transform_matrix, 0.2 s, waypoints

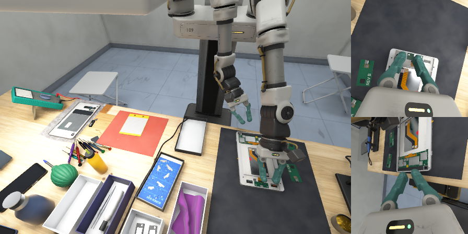R 457 175 61, 57 55 -62, 31 -83 -45, 8. L 656 249 38, 64 11 -76, 11 -99 -6, 15. Camera 915 63 513, -65 -24 -72, -29 96 -5
right matrix: 0.762 0.315 0.566 0.457 -0.062 -0.834 0.548 0.175 0.644 -0.453 -0.616 0.061; gripper: 0.008
left matrix: 0.763 0.105 0.638 0.656 0.041 -0.993 0.114 0.249 0.645 -0.061 -0.762 0.038; gripper: 0.015

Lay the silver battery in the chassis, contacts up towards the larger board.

right matrix: 0.763 0.315 0.564 0.462 -0.060 -0.835 0.547 0.124 0.643 -0.451 -0.619 0.081; gripper: 0.011
left matrix: 0.768 0.103 0.632 0.651 0.042 -0.993 0.110 0.247 0.639 -0.058 -0.767 0.053
